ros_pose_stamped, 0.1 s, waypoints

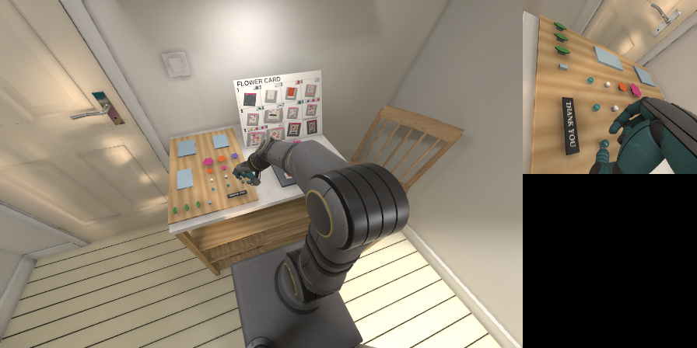R 418 70 49, -4 -1 -100, 75 66 -4, 13, tips 14 21 91, 14 58 91, 5 36 62. Base. Head -18 50. Camera 13 135 579, 61 -20 -77, -31 -95 0
pose: {position: {x: 0.4183, y: 0.0702, z: 0.0494}, orientation: {x: -0.413, y: -0.911, z: 0.013, w: 0.015}}
gripper: {position: 0.0132}
thumb: {thumb_x: 0.0139, thumb_y: 0.0212, thumb_z: 0.0907}
index: {index_x: 0.0144, index_y: 0.0578, index_z: 0.0915}
middle: {middle_x: 0.0054, middle_y: 0.0363, middle_z: 0.0621}
base: {forward: 0.0000, left: 0.0000, turn_left: 0.000}
head: {pan: -0.313, tilt: 0.873}

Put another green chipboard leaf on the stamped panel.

pose: {position: {x: 0.4086, y: 0.1409, z: 0.0487}, orientation: {x: -0.243, y: -0.970, z: 0.005, w: 0.011}}
thumb: {thumb_x: 0.0148, thumb_y: 0.0221, thumb_z: 0.0907}
index: {index_x: 0.0143, index_y: 0.0565, index_z: 0.0912}
middle: {middle_x: 0.0054, middle_y: 0.0364, middle_z: 0.0622}
base: {forward: 0.0000, left: -0.0001, turn_left: 0.000}
head: {pan: -0.311, tilt: 0.873}
